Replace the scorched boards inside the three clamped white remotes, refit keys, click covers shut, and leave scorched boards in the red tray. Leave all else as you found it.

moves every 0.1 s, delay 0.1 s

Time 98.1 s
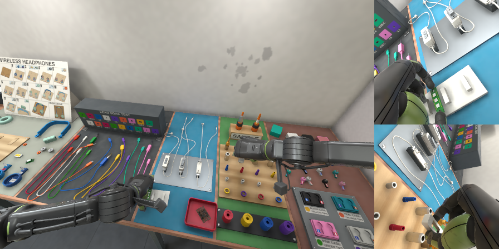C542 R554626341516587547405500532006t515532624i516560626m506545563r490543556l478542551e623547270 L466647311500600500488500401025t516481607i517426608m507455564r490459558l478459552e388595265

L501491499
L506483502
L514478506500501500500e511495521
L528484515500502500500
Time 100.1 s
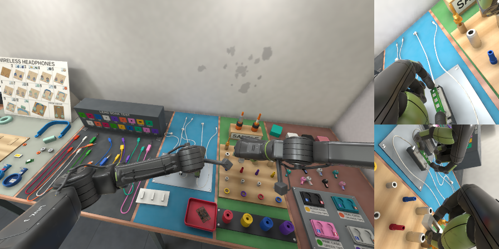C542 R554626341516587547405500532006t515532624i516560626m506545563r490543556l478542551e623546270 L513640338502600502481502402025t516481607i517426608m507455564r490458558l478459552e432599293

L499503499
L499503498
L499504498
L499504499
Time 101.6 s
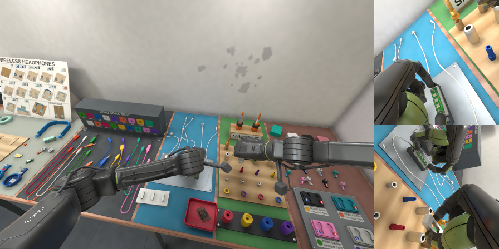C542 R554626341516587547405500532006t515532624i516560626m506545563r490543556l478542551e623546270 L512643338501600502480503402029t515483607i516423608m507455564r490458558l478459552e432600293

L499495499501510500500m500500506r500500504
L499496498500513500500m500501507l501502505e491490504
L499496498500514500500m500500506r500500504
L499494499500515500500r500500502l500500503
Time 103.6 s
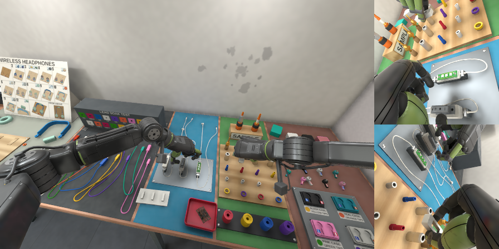C542 R554626341516587547405500532006t515532624i516560626m506545563r490543556l478542551e623547270 L499637341502600500402502479029t516484607i516422608m507456574r490460566l478461559e412583294

L495502499501516500500
L496503499500515500500
L498503499500514500500
L498502499500514501500
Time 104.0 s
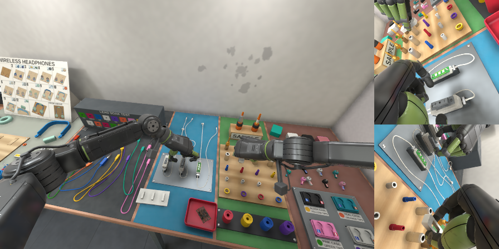C542 R554626341516587547405500532006t515532624i516560626m506545563r490543556l478542551e623547270 L497637342503600500400503503029t516484607i516422608m507456574r490460566l478461559e414584295

L499502498500512501500
L500500498500507500500
L499500498
hold
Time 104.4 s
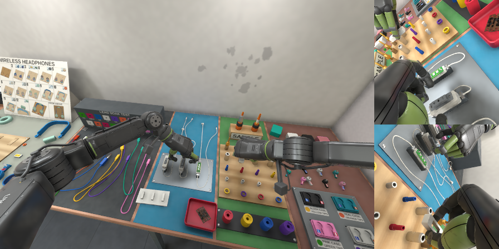C542 R554626341516587547405500532006t515532624i516560626m506545563r490543556l478542551e623547270 L497638342503600499402503519029t516484607i516422608m507456574r490460566l478461559e418584297

hold
L500502498500503500500t500497499i500506500
L501503498500505500500t501489499i501512500
L502504497t501487499i501512500
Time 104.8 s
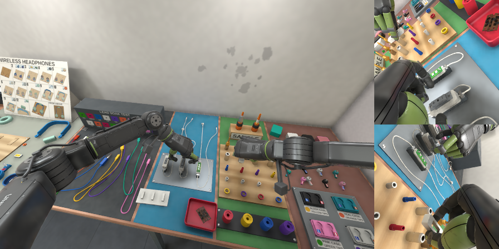C542 R554626341516587547405500532006t515532624i516560626m506545563r490543556l478542551e623547270 L497639342503600499403503522026t516482607i516426608m507456574r490460566l478461559e419584297

L500504498i501505500
L499503498i501505500
Lt500498500
Lt499506500i500502499
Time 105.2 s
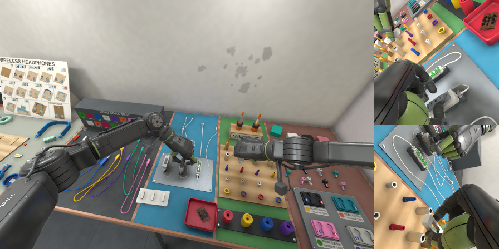C542 R554626341516587547405500532006t515532624i516560626m506545563r490543556l478542551e623547270 L497640342503600499403503524009t517470606i518436608m507456574r490460566l478461559e420585297

Lt500501499i500505498m500500498r500500497l501500498
Lt500497500i500505500m499500501r500500501l501500500
L500499499501501500500t501496500r500500501l500500501
Lt500496500i500504501
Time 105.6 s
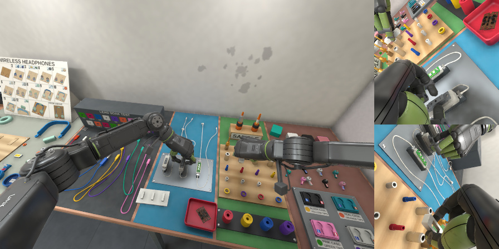C542 R554626341516587547405500532006t515532624i516560626m506545563r490543556l478542551e623547270 L497640342503600499403503524006t517470606i518441607m506456574r490460565l479461559e420585297

L499500499t500496500i500505500
L499500499t500496500i500505500
Lt500499500i500501500
Lt501499499i501503498m500500499r500500499l500500499
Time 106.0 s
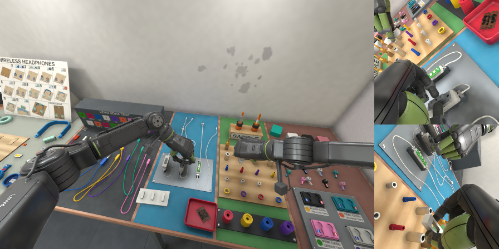C542 R554626341516587547405500532006t515532624i516560626m506545563r490543556l478542551e623547270 L497640342503600500403503524002t517467607i518444609m506457574r490460566l478461560e420585297

Lt501497498i501504497m500500497r500500497l501500497
L499499498
L499497498t500496498i500504499m500500497r500500497l501500497
L501496498m500500497r500500497
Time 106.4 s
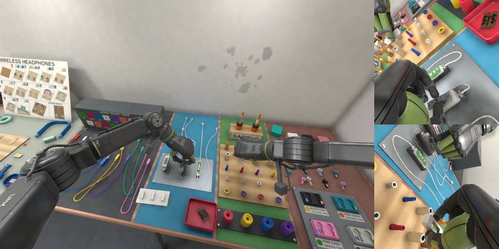C542 R554626341516587547405500532006t515532624i516560626m506545563r490543556l478542551e623547270 L497640342503600500403503524001t518467607i519445607m506456572r490460563l479461557e420585297

L509496497500499500500m500500497r500500497l500500498
L518497495500498500500m500500497r500500497l500500498
L529498492500498500500e523498508
L534500491500498500500m500500497r500499498l500499498
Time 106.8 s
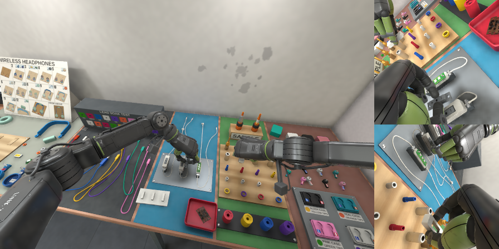C542 R554626341516587547405500532006t515532624i516560626m506545563r490543556l478542551e623547270 L503638341503600500403503523001t518466607i519445608m506456568r490460560l479461554e422585298

L528502493500498500500
L517505495500498500500
L506504497m500499499r499499499l500499499
hold
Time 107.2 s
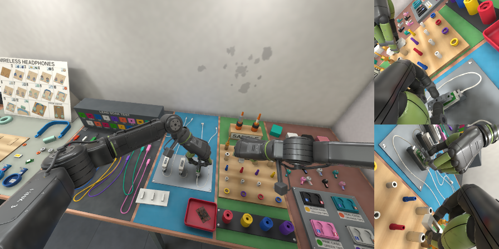C542 R554626341516587547405500532006t515532624i516560626m506545563r490543556l478542551e623547270 L513640339503600499402503520001t518466607i519445608m506456565r490459558l479460553e429585300

L499500498
hold
L499499498500499500500
L499500498500494500500
L498501499499489500500
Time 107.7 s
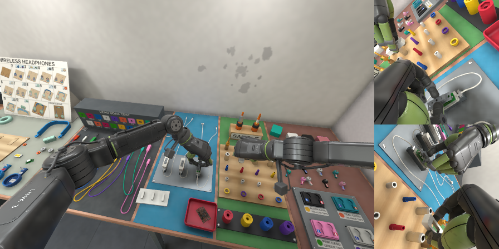C542 R554626341516587547405500532006t515532624i516560626m506545563r490543556l478542551e623547270 L513640339503600499402503520001t518466607i519445608m506455565r490458558l478459552e430585300

L498502498499492500500
L498502498
L499503498
L499503499
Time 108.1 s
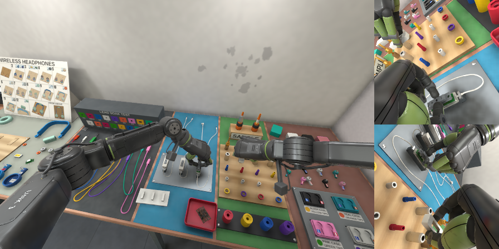C542 R554626341516587547405500532006t515532624i516560626m506545563r490543556l478542551e623547270 L513641339503600499400503510001t518466607i519445608m506455565r490458558l478459552e428586299

hold
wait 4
L499499498
hold
hold
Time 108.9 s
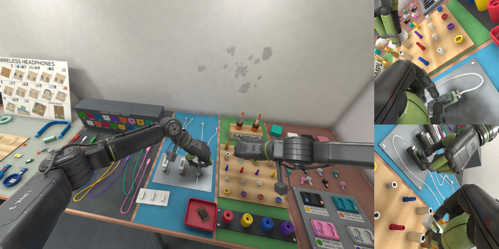C542 R554626341516587547405500532006t515532624i516560626m506545563r490543556l478542551e623547270 L513641339503600499401503510001t518466607i519445608m506455565r490458558l478459552e428586299

hold
L499500498t500498498i500502499
L499501498t500501500i500501500
L499500498t500503500i500497500
L499499498t500505501i499495500
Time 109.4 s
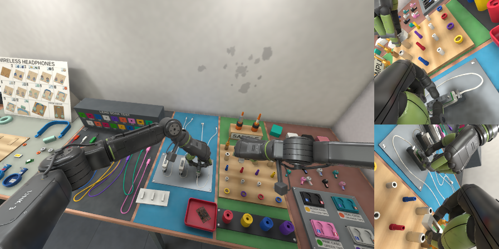C542 R554626341516587547405500532006t515532624i516560626m506545563r490543556l478542551e623547270 L513642339503600499401503510001t518467606i519445608m506455565r490458558l478459552e428586299

L499495498t499509501i498487499m500500502r500500502l500500502
L499492498500499500500t500505501m500499504r500502503l500501504
L497489498500494500500t500502500m500501507r501503504
R497500498 L493488499500488500500t500499499i500498500m500501506r501502503l501502503
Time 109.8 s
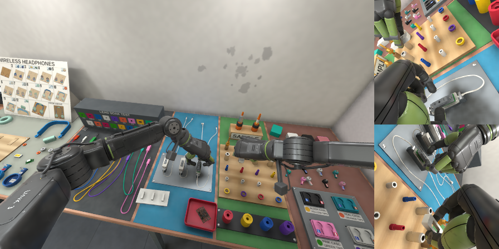C542 R554626341516587547405500532006t515532624i516560626m506545563r490543556l478542551e623547270 L513639339503600498400503508015t517474607i517433607m506455568r490460560l478459555e427585299

R488501497500499500500 L483488500500485500500m500501505r500500502l501501503e481490498
R477503496500497500500 L473489500500483500500r500500502l501501503e474492494
R463504495500496499500 L465494500501482500500l500500502e469495489
R452505495500496499500 L461498501501482500500r500500502
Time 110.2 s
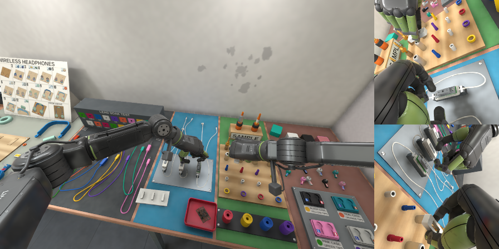C542 R547627340515587547405500530006t515532624i516560626m506545563r490543556l478542551e621548273 L505634339503600499401502485014t517473606i517432607m506456574r490461564l479461559e417581298

R447507494501496500500 L459499501500481500500l500500501
R446509494501496500500 L459499501500480499500r500499501
R449511494500496500500 L460498500500481500500r500499501
R454512494500496500500 L461497501500481500500
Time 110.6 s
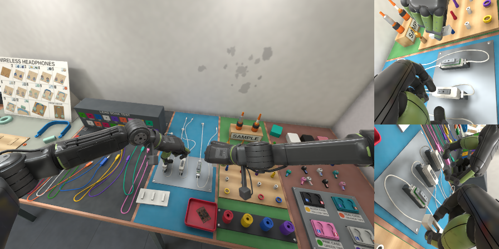C542 R525630338513586549403500524006t515532624i516560626m506545563r490543556l478542551e611554286 L488634340503600501410503457014t517473606i517432607m506456574r490461565l479461560e402580290

R469513495501496500500 L465497501500482500500
R483512497500497501500 L470498500500483500500
R494508498500498501500 L478498499500485500500
L485498499500487500500e495498496
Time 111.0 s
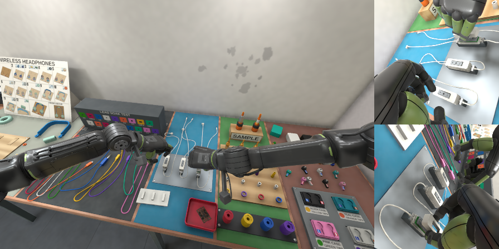C542 R513635337510587549402500520006t515532624i516560626m506545563r490543556l478542551e600560295 L473633341503600502424503435014t517473606i517432607m506456574r490460566l479461560e392579281

L493499499500492500500
hold
hold
hold
hold
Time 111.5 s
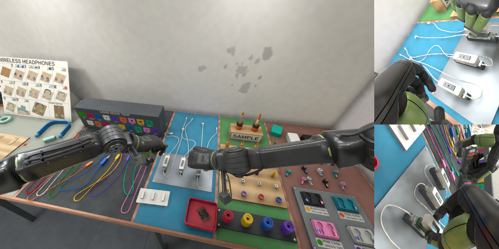C542 R513635337509586549402500519006t515532624i516560626m506545563r490543556l478542551e600560295 L470632342503600502431503428014t517473606i517432607m506456574r490460566l479461560e389578279

hold
R501500498 L501501498
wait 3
R501504499501500500500
R501507500502500501500
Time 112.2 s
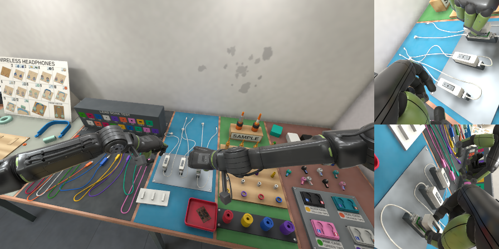C542 R513635337509586549402500519006t515532624i516560626m506545563r490543556l478542551e600560295 L470633342503600502431503428014t517473606i517432607m506456574r490460566l479461560e389578279

R501508499502500501500
R501507499
R500506499
R500505498
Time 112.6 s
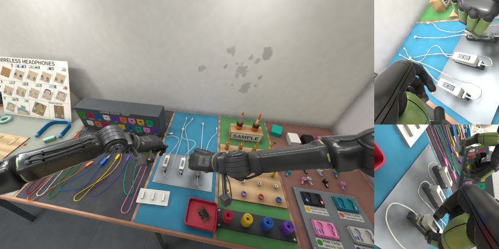C542 R513638338509585551402499519006t515532624i516560626m506545563r490543556l478542551e601564294 L470633342503600502431503428014t517473606i517432607m506456574r490460566l479461560e389578279

R500503498
hold
hold
Rt501507499i501492498 L504501500500494501500t500502500i500499500
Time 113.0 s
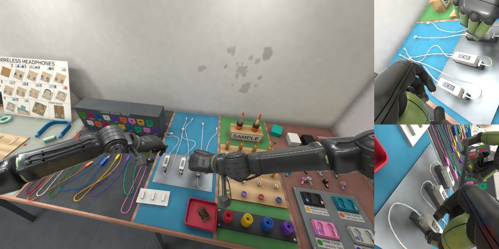C542 R513639338509585551402498519005t515532624i516560626m506545563r490543556l478542551e601565294 L470633342503600502431503428014t517473606i517432607m506456574r490460566l479461560e389578279

R500501498t500502499i500497499 L506503501499488501500
Rt500499500i500501500 L509505501497484501500
R501500499t500497500i500503500 L510506501497482502500
R501497499t500495500i500505500 L512508502498482502500
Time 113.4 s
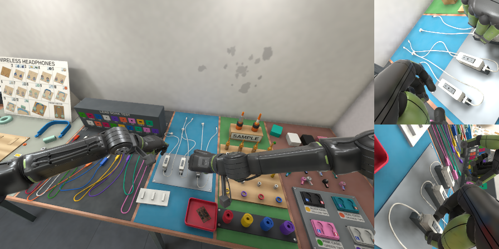C542 R513639338509585551402499519007t515531625i516561626m506545563r490543556l478542551e601565294 L473634342501600500442501418016t517475606i517431607m506456574r490460566l479461560e392580281

R501492498t500486500i499515499m500499505r500498504l501498502 L512509503498482501500
R504486497500501500500t500489500m500499504r500499504l500499503 L511509502497481501500
R510482496499502500500t500494500i499507500m500498508r500498507l501498506 L508509501497482502500
R525481494499503500500i500501500m500500506l500499504e515479490 L505508500498484502500e519506511
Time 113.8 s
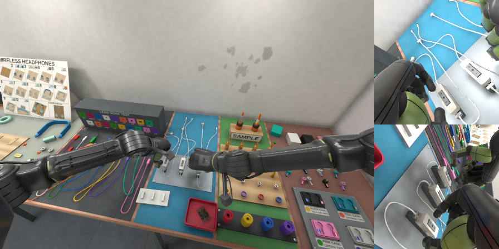C542 R514636338509585551402499519024t515520625i515574625m506544566r490541559l478541553e602562293 L477637344500600496467496406016t517475606i517431607m506456574r490460566l479461560e400585286

R539484491499504500500m500500506r500500504l500500502e526480480 L502506500499486501500
R548487489499505500500r500500502l500500502e531483471 L501504499499492501500e509501505
R551490489500504499500r500500502l501499502 L501505498e507504503
R550494489499504499500r500500502l501499502 L500507498500500500500
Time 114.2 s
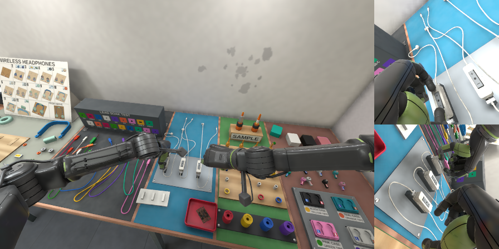C542 R529629335512586550403499525026t515519625i515575625m506543574r490540564l478540557e613555283 L478641344499600493486493401016t517475606i517431607m506456574r490460566l479461560e405587288

R547495490499504499500 L499510497
R537496492499504500500l500500501 L499514497i499499501
R525498495499503500500 L499517496i499499502
R512500498499502499500 L498518495i499498503
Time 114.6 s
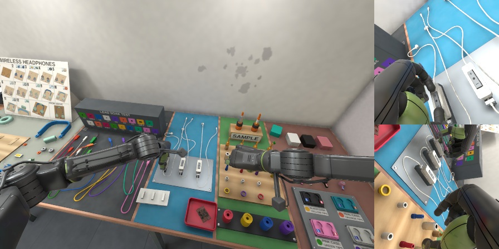C542 R549626332515586548405499531026t515519625i515575625m506543574r490540566l479539559e625551267 L479642345499600495486495401015t517475605i517432606m506456574r490460566l479461560e405588289

L498518495
L498518495501500501500t501501502i499497504
R499501500500500500500 L498518494503500500500t501501503i499497505
R499501500 Li499496505
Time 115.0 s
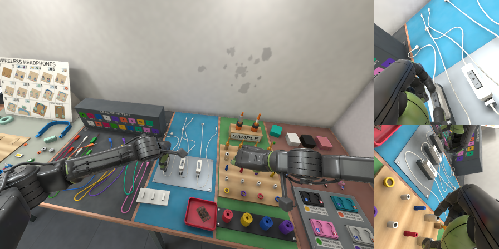C542 R552626332516587547405500532026t515519625i515575625m506543574r490540566l478539560e627551265 L479642346500600498486498401015t516475605i518433605m506456574r490460566l479461560e405589289

L498518495499501501500t501502504i499496505
L498518496t501503504
Li499496505
Li498495505
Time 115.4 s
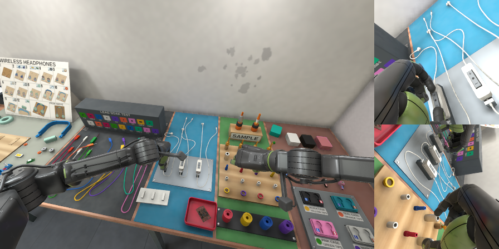C542 R552626332516587547405500532026t515519625i515575625m506543574r490540566l478539560e627551266 L479642346500600501486501401014t516474605i517432606m506456574r490460566l479461560e404590288

Lt502503504
R499501500 Lt502504505i498494506
R499501501
R499501501 Li498493506
Li498492505
Lt502504504i498491505
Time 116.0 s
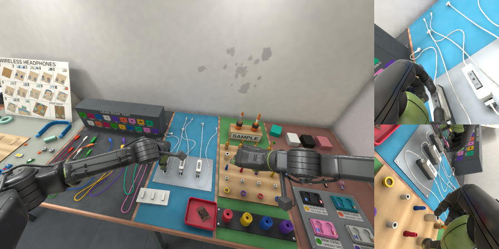C542 R552626332516587547405500532026t515519625i515575625m506543574r490540566l478539560e626551266 L479641346500600501486501401015t517475606i517433607m506456574r490460566l479461560e404590288

hold
L498516495t502506504i498488505
L498510495t502507504
L498504495i497487505
L498499495t502508503
R499500498 L503496496i498489503
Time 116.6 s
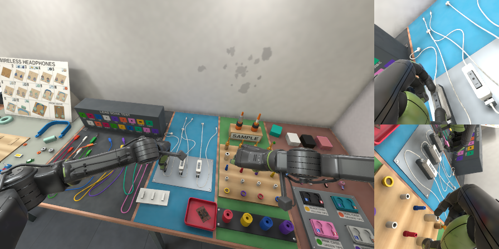C542 R552626332516587547405500532026t515519625i515575625m506543574r490540566l478539560e626551265 L479641345500600499486499401018t518477608i517430609m506456574r490460566l479461560e404589287

L511496496498499501500t500501500
L523497495t499497497i500498499e522499515
L533498494498500500500t498495497i501507497
L534500493497501500500i502509497
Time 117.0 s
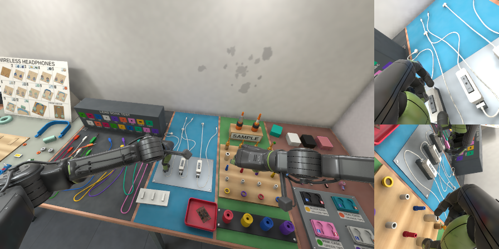C542 R552626331516587547405500532026t515519625i515575625m506543574r490540566l478539560e627550264 L484639343499600497487497401027t518481609i515419611m506456574r490460566l479461560e408588290

L527502495497501500500i501507497
L516504496498500500500i501504499
L506505497
L500507498
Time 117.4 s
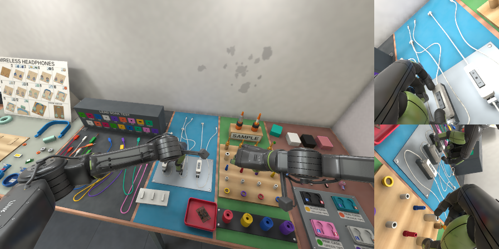C542 R552626331516587547405500532026t515519625i515575625m506543574r490540566l478539560e626550264 L495640341499600493486493401019t517477607i517429608m506456574r490460566l479461560e418590294

L498509498
L498512497
L498516496i499499501
L498518496t500501500
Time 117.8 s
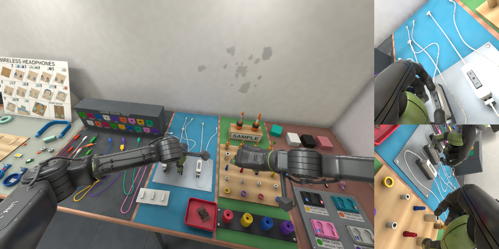C542 R552626331516587547405500532026t515519625i515575625m506543574r490540566l478539560e627551265 L496641342500600494486494401018t516477606i517431606m506456574r490460566l479461560e419591294

L497518496t501498500i500501501m500500499r500500499l500500499
L497519496500500501500t501497500i500504501m500500497r500500497l501500497
L497518495503500501500
L497517494503500501500i500503502m500500497r500500497l501499497
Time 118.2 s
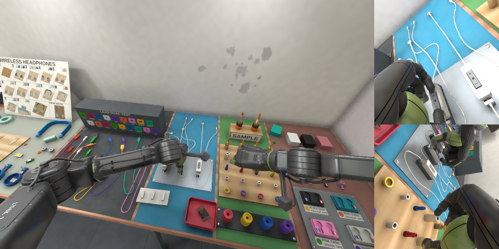C542 R552626332516587547405500532026t515519625i515575625m506543574r490540566l478539560e626551266 L496642343500600497486497401017t516476604i517431604m506456573r490460564l479461559e418592294

Lt501498502m500500497r500500497l501500497
hold
Lm500500497r500500497l500500498
Lt501500502i500502501m500500497l500500498
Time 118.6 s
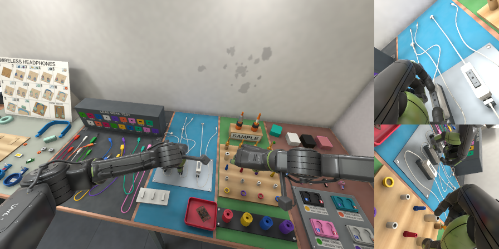C542 R552626332516587547405500532026t515519625i515575625m506543574r490540566l478539560e626551266 L496642343500600501486501401015t516474603i517431605m506456569r491460561l480461555e418593294

L497514496t501501502m500500498
L497508496t501503503i500500502m500500503r499500502l500500502
L497502496t500504503i499498503m500500506r499499505l500500503
L498496495t500505502i499497502m500500506r500500505e500494503
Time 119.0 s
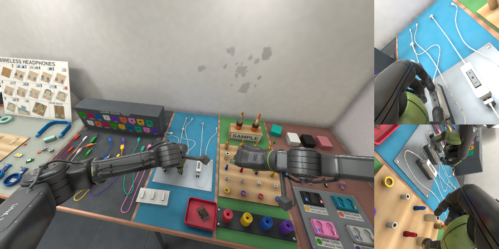C542 R552626332516587547405500532026t515519625i515575625m506543574r490540566l478539560e626550265 L495641342500600500486500401015t516474604i517431605m506456567r491460559l479461554e418592293

L502493495t500505502i499496502m500500505l500500502
L511492496499500500500t500502501r500500502l500500502
L523495495497500500500i500499500m500500501r500500502
L533498494497500500500l500500502
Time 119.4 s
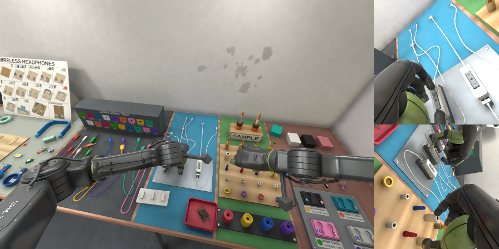C542 R552626331516587547405500532026t515519625i515575625m506543574r490540566l478539560e627550264 L497639340499600498486498401022t516479607i517427608m506457574r490460564l479461557e420591294

L534501494498500501500i500501500
L527503495498501501500
L515504496498500500500
L505505497
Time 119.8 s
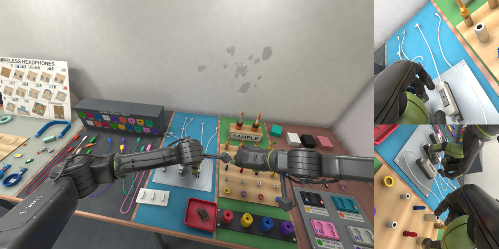C542 R552626331516587547405500532026t515519625i515575625m506543574r490540566l478539560e626550264 L510639339498600494486494401021t516479607i517428608m506456574r490460566l478461559e432592297

L499506498
L498509498
L498512497
L498516496i500498502e501503498
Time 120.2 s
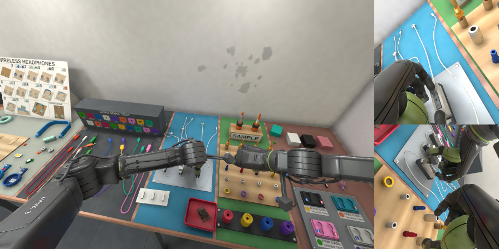C542 R552626331516587547405500532026t515519625i515575625m506543574r490540566l478539560e626551265 L512641339499600494486494401021t516479606i517429606m506456574r490460566l478461559e434593297

L497517496t501500500
L497518496t501500501i499497503
L496519496500500501500i499497504
L496518496503500501500t501501502
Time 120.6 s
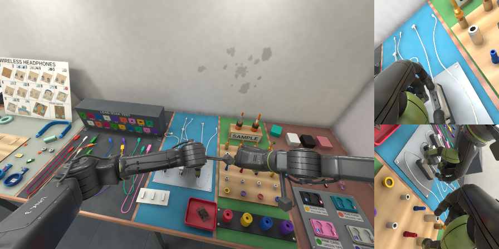C542 R552626332516587547405500532026t515519625i515575625m506543574r490540566l478539560e626551266 L513642339500600495486495401020t516478605i517430605m506456574r490460566l478461559e434593298

L497518496503500501500i499496505
L497518496t502501503i499496505
Li499495505
Lt502502504
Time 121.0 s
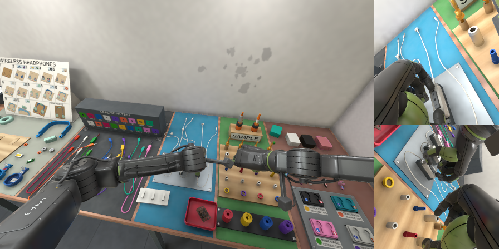C542 R552626332516587547405500532026t515519625i515575625m506543574r490540566l478539560e626551266 L513642340501600500486500401019t516477605i517429606m506456574r490460566l478461559e433594298

hold
L497515497t501511507i497484508
L497509497499500501500t501513507i497482508
L497503498t500516507i496479508
L497500498500500501500t500516504i497480505
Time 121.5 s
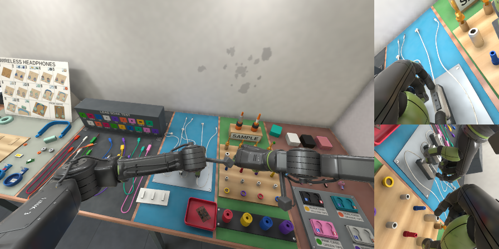C542 R552626332516587547405500532026t515519625i515575625m506543574r490540566l478539560e626551266 L513641339501600500486500401026t516482609i516425610m506456574r490460566l478461559e433594298

L497495498t500513502i498489501
L497487496t499508501i501506497
L488478494t499495498i502510497
L472477490t499492498i501508498e474488500
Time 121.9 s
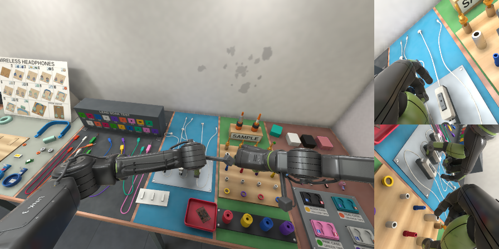C542 R552626331516587547405500532026t515519625i515575625m506543574r490540566l478539560e626551264 L511636338500600500486500401045t516495612i514414612m506456574r490460566l478461559e432592297

L459481488e461490494
L453486487t500497499e455492488
L452489486e455492484
L453491487e457491482
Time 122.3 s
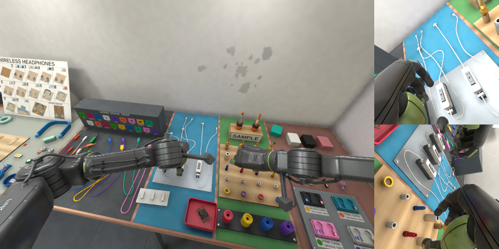C542 R552626331516587547405500532026t515519625i515575625m506543574r490540566l478539560e627551264 L494629333500600501486501401034t515487610i515419611m506456574r490460566l478461559e417588295

L461493488e465491483
L471494491
L483496495
L493499497
